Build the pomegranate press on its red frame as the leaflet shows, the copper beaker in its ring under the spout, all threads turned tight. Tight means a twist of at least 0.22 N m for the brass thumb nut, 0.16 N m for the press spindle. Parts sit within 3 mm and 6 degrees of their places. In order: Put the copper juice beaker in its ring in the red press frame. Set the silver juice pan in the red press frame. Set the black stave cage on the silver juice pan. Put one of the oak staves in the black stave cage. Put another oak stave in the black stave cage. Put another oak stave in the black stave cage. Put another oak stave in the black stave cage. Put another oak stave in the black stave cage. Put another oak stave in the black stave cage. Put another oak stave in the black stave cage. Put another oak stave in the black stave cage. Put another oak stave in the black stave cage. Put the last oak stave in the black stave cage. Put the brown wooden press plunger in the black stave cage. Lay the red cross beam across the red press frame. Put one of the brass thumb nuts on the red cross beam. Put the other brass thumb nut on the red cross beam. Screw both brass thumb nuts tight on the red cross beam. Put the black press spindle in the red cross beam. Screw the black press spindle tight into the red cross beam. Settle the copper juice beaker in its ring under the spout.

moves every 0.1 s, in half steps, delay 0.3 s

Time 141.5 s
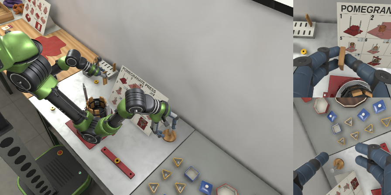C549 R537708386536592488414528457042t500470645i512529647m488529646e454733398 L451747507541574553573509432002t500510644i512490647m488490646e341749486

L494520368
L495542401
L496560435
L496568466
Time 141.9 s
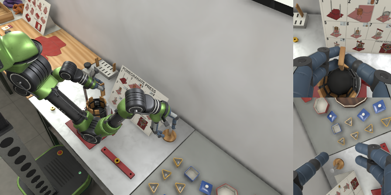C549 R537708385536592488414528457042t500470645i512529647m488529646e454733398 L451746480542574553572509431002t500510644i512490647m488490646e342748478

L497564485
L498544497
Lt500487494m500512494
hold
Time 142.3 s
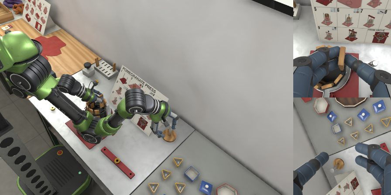C549 R537708385536592488414528457042t500470645i512529647m488529646e454733398 L451755466542574553572509431002t500510644i512490647m488490646e341748475

hold
hold
L496504501502494499500
L494508499502490496500
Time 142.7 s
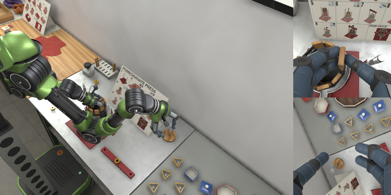C549 R537708386536592488414528457042t500470645i512529647m488529646e454733398 L451760466542574553572508431002t500510644i512490647m488490646e339749476

L494512499502490496500
L494512499
L496516501500496500500
L496518501500498500500
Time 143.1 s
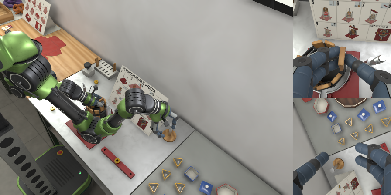C549 R537708386536592488414528457042t500470645i512529647m488529646e454733398 L451761466541573554574508433002t500510644i512490647m488490646e339749476

L496520501
L497518499
hold
hold
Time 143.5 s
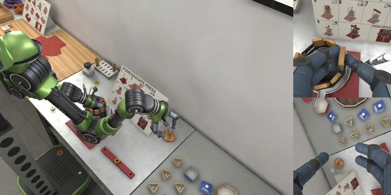C549 R537708386536592488414528457042t500470645i512529647m488529646e454733398 L451764466540573556576508435002t500510644i512490647m488490646e338749476

hold
hold
L496518501
L497538502
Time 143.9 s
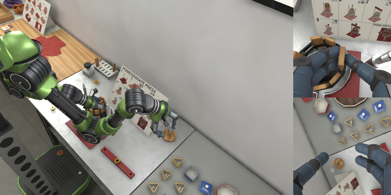C549 R537708386536592488414528457042t500470645i512529647m488529646e454733398 L451766466540573556576508435002t500510644i512490647m488490646e337749476

L496556501
L497560499
L497558499
L497550499
L496540501
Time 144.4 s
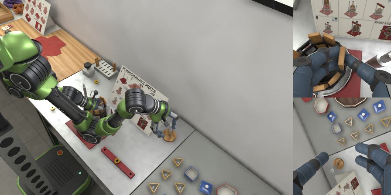C549 R537708386536592488414528457042t500470645i512529647m488529646e454733398 L451771466540573556576508435002t500510644i512490647m488490646e336749476

L496530501t500490496i500509496m500509496
L496518501t500497499i500503499m500503499
Lt500501500i500499500m500499500
L497502499t500502500i500498500m500498500
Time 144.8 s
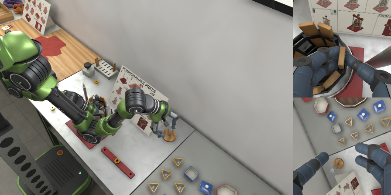C549 R537708386536592488414528457042t500470645i512529647m488529646e454733398 L451780466540573556576508435002t500510644i512490647m488490646e335750477

L497496499t500503500i500497500m500497500
L497474499
L497448502501502502500
L494432512512516511500i500498500m500499500
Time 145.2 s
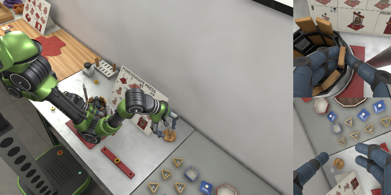C549 R537708386536592488414528457042t500470645i512529647m488529646e454733398 L450783466540573556576508435006t500512645i512489647m488489646e334750477

L488430528525534522500t500502500i500498500m500498500
L485442556539552536500t500502501
L488456586548564545500
L494476618554570550500
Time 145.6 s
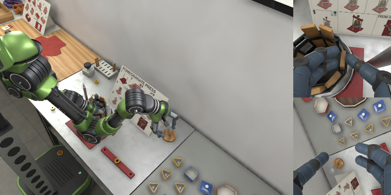C549 R537708386536592488414528457042t500470645i512529647m488529646e454733398 L450776467540573556574510434010t500514645i512486647m488487646e335750477

L500488641552572551500t500501500
L503498653552570551500m500499500
L507504658548566549500
L508510660547564548500
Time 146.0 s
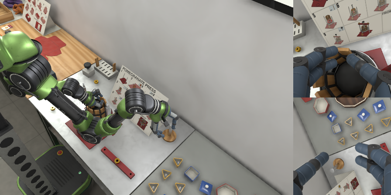C549 R537708386537592488414528457042t500470645i512529647m488529646e454733398 L449768479543568560544542421014t500516646i512485647m488485646e337750479

L509514661545562547500
L509514661543560548500
L507516662542558547500
L507516662542558547500
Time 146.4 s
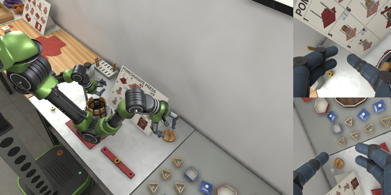C549 R537708386536592488414528457042t500470645i512529647m488529646e454733398 L450769505548563561497570429015t500517645i512485647m488484646e341748484

L507518662540560548500
L508518660540560548500
L506520661538560549500
L506522661540562550500
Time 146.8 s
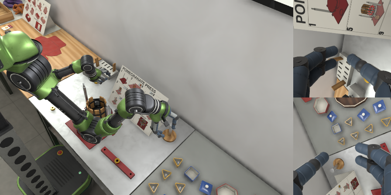C549 R537708386537592488414528457042t500470645i512529647m488529646e454733398 L452772532551562559457578455015t500517645i512485647m488484646e348746491

L506524661541564552500
L507528655543568555500
L506532646543568555500
L505534628542566554500
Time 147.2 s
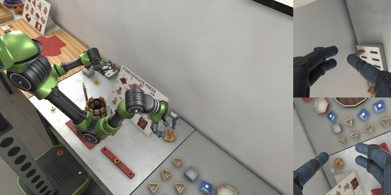C549 R537708386537592488414528457042t500470645i512529647m488529646e454733398 L453776559553565554427567492015t500517645i512485647m488484646e356741500

L504536604538562549500
L503538575532556543500
L502540549528548537500
L502542528521536527500
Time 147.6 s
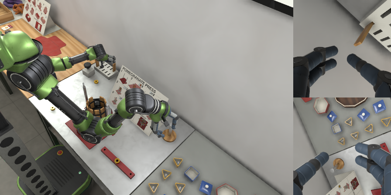C549 R537708386537592488414528457042t500470645i512529647m488529646e454733398 L454781584552570550415538536015t500517645i512485647m488484646e363735510

L499544513513522515500
L501532504507512507500
hold
hold
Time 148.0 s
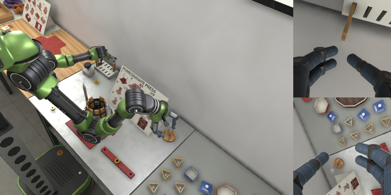C549 R537708386537592488414528457042t500470645i512529647m488529646e454733397 L454788595549574546423511563015t500517645i512485647m488484646e366731515

hold
L496498498
hold
hold
